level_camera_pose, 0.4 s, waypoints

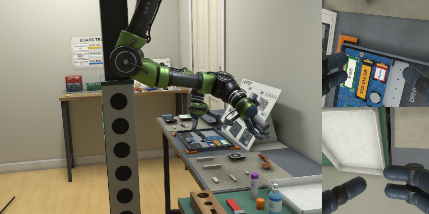R 335 354 1135, 55 82 -15, -10 25 96, 18, tips 0 -18 130, 12 17 131, -12 17 131. L 206 446 1537, 45 88 -16, -88 40 -26, 64, tips 0 41 140, 12 -40 142, -12 -40 142. Base. Camera 1327, -1 20 98, 100 4 0
R584588534555582485490525596018t500500500i500500500m500500500 L552611634545588484412540474064t500500500i500500500m500500500 B500500500

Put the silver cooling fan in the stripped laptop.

R584589533555582485490525596018t500500501 L573619600503600500403503475063t500499500
